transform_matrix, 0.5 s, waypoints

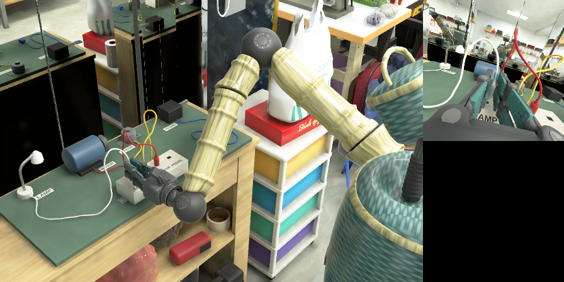R 780 -30 107, 94 -33 0, -33 -94 1, 11. Base. Camera 95 990 1059, 32 -75 -58, -92 -40 1
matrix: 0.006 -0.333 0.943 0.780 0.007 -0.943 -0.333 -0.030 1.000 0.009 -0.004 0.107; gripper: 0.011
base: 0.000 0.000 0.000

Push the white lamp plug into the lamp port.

matrix: -0.001 -0.333 0.943 0.780 0.003 -0.943 -0.333 -0.030 1.000 0.003 0.002 0.097; gripper: 0.000
